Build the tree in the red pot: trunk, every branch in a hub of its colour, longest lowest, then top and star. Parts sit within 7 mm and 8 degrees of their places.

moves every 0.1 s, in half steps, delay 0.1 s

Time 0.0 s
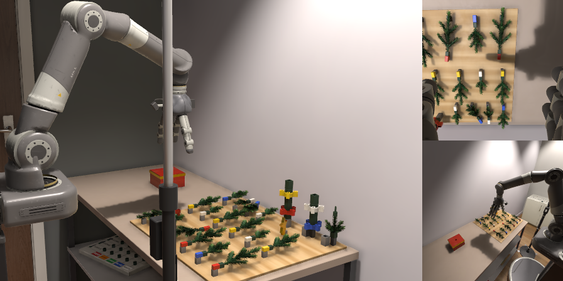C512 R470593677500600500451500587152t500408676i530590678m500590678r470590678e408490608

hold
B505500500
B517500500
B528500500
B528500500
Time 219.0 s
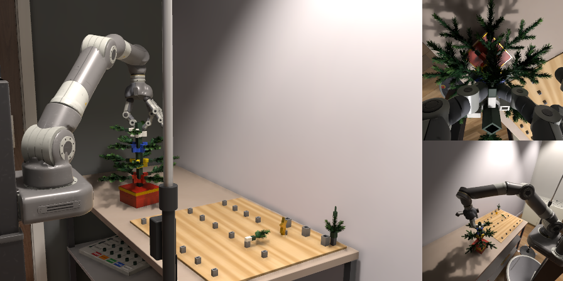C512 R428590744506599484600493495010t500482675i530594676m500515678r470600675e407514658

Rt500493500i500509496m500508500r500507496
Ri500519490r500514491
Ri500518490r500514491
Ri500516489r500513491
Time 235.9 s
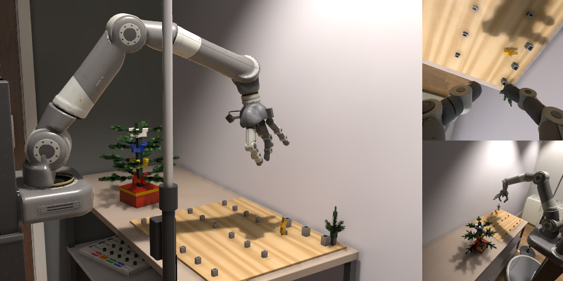C512 R543595634523597495551492586030t500472676i530625657m500525678r470624657e440499602

R566526481497464492500
R565526482499464491500
R567526483499464491500
R568526484501464490500
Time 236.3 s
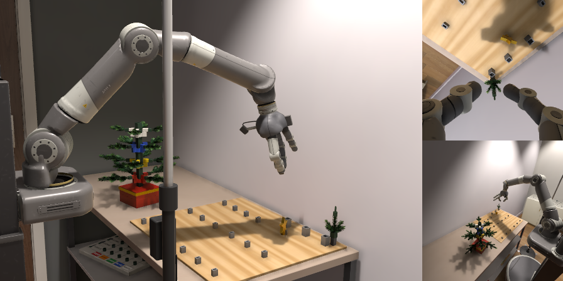C512 R558601630528596501524492597030t500472676i530625657m500525678r470624657e450507597

R570528486501464490500
R570528486500464488500
R571530488501464487500
R569532489502464489500
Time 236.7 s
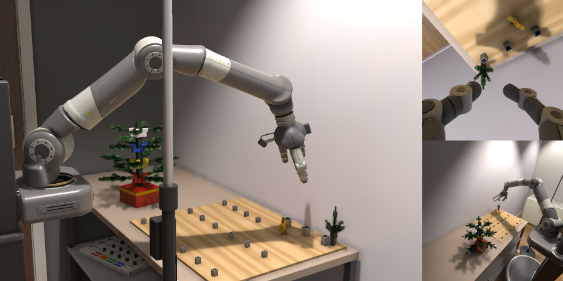C512 R574607627533594509495492600030t500472676i530625657m500525678r470624657e460517592

R569534489503464491500
R568538492503466491500
R565548489502468489500
R558558491503472491500
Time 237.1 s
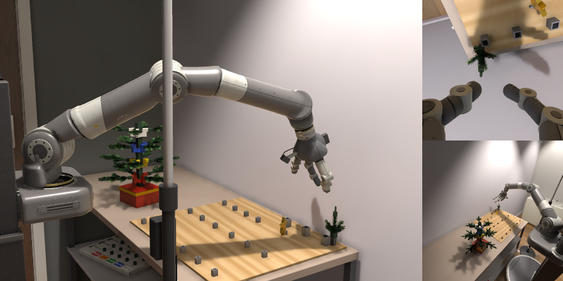C512 R590615625535591520467492594030t500472676i530625657m500525678r470624657e471534586

R545560492505480492500
R522552498502490496500
R506532498501496497500
R501512502
